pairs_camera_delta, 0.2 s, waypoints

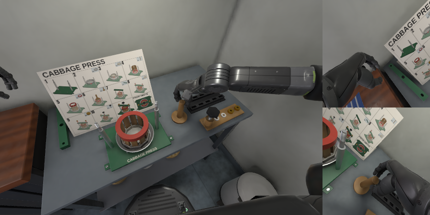R 95 -24 595, 0 63 78, -58 -64 51, 31, tips 15 24 125, 24 71 125, 6 71 125, -10 40 66, -21 39 60. L -520 -57 448, -1 62 78, 23 76 -60, 29, tips 15 -25 124, 23 -69 125, 6 -69 125, -10 -40 66, -21 -39 60. Base. Head -9 49. Camera 575, 1 -62 -78

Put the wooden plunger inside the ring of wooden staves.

R: position x=+0 y=+2 z=+1 grip=-24 thumb thumb_x=+0 thumb_y=+10 thumb_z=+0 index index_x=+0 index_y=-11 index_z=+0 middle middle_x=+0 middle_y=-12 middle_z=+0 ring ring_x=+0 ring_y=+0 ring_z=-1 little little_x=+0 little_y=+0 little_z=+0 | L: position x=+0 y=+0 z=+0 grip=+1 thumb thumb_x=+0 thumb_y=+0 thumb_z=+0 middle middle_x=+0 middle_y=+0 middle_z=+0 ring ring_x=+0 ring_y=+0 ring_z=+0 little little_x=+0 little_y=+0 little_z=+0 | base forward=+0 left=+0 turn_left=+0.0
